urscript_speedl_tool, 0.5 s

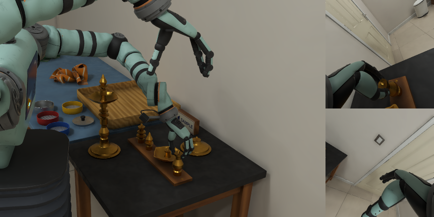R 38 211 663, 0 100 0, 98 0 18, 81, tips 13 -10 103, 18 89 104, 3 90 105. L 80 609 1044, 0 100 0, -87 0 49, 21, tips 13 -19 105, 17 -53 105, 3 -53 105. Base. Camera 701, 2 40 92, 100 -5 0

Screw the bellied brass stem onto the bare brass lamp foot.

speedl(in_tool([0.000, 0.000, 0.000, 0.00, 0.00, 0.00]), a=5) # right
rq_move(0) # right
set_thumb([0.000, 0.000, 0.000]) # right
set_index([0.000, 0.000, 0.000]) # right
set_middle([0.000, 0.000, 0.000]) # right
speedl(in_tool([0.001, 0.001, -0.049, 0.00, 0.00, 0.00]), a=5) # left
rq_move(236) # left
set_thumb([0.000, 0.000, 0.000]) # left
set_index([0.000, 0.000, 0.000]) # left
set_middle([0.000, 0.000, 0.000]) # left
set_base([0.000, 0.000, 0.000])
